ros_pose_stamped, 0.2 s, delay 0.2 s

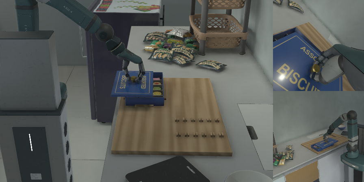R 53 -416 101, -2 -1 -100, -2 -100 1, 19, tips 15 29 124, 24 64 126, 6 62 125. Base. Camera -1467 -464 783, 90 2 -44, 2 -100 -1
pose: {position: {x: 0.0531, y: -0.4157, z: 0.1009}, orientation: {x: 1.000, y: -0.012, z: -0.010, w: 0.005}}
gripper: {position: 0.0190}
thumb: {thumb_x: 0.0154, thumb_y: 0.0290, thumb_z: 0.1241}
index: {index_x: 0.0237, index_y: 0.0639, index_z: 0.1256}
middle: {middle_x: 0.0060, middle_y: 0.0620, middle_z: 0.1249}
base: {forward: 0.0000, left: 0.0000, turn_left: 0.000}

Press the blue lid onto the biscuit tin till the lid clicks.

pose: {position: {x: 0.0712, y: -0.4471, z: 0.0960}, orientation: {x: 1.000, y: -0.011, z: 0.005, w: 0.006}}
gripper: {position: 0.0044}
thumb: {thumb_x: 0.0172, thumb_y: 0.0476, thumb_z: 0.1182}
index: {index_x: 0.0222, index_y: 0.0539, index_z: 0.1223}
middle: {middle_x: 0.0063, middle_y: 0.0535, middle_z: 0.1212}
